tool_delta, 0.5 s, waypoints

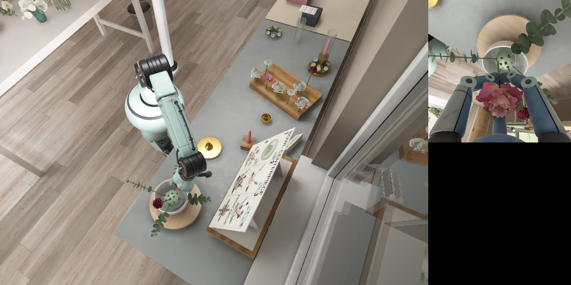R -205 1018 388, -32 94 8, -33 -3 -95, 0, tips 0 -8 145, 6 4 144, -7 4 144. Base. Camera 1236, -6 87 50, 100 7 0

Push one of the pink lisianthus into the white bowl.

R498525511499500500499t500505498i489496493m512495493
